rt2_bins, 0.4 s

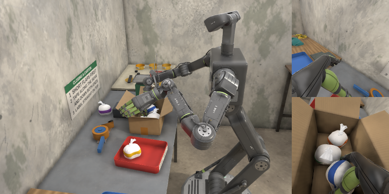R 492 -187 55, -34 -12 -93, 50 82 -28, 96, tips 15 -13 122, 20 105 124, 4 108 124, -12 108 121, -28 106 101. L 500 303 366, 68 -31 -67, -52 -85 -13, 96, tips 15 12 123, 21 -106 124, 4 -106 125, -13 -107 122, -28 -104 102. Base. Camera 187 1340 959, 19 -87 -45, -98 -19 -5

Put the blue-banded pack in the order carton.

0 121 139 177 128 128 128 0 128 127 128 128 130 127 128 128 128 128 128 128 128 128 128 128 128 128 128 128 128 0 128 128 128 128 128 128 128 128 128 128 128 128 128 128 128 128 128 128
